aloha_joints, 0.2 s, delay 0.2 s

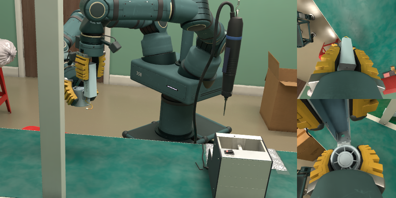R joints -9 78 29 41 7 54 97, 700 204 147, -2 81 -58, 100 4 2, 51. L joints 21 55 51 56 121 -88 116, 697 232 232, 5 -2 -100, 99 10 4, 27. Torso joints 9. Camera 1327 1143 615, -64 -67 -38, -74 67 7
[0.362, 0.960, 0.886, 0.979, 2.119, -1.533, 2.031, 0.31, -0.156, 1.369, 0.499, 0.722, 0.118, 0.951, 1.694, 0.59, 0.009]

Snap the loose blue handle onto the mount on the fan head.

[0.362, 0.961, 0.890, 0.980, 2.125, -1.529, 2.033, 0.07, -0.159, 1.369, 0.500, 0.722, 0.119, 0.949, 1.697, 0.47, 0.009]
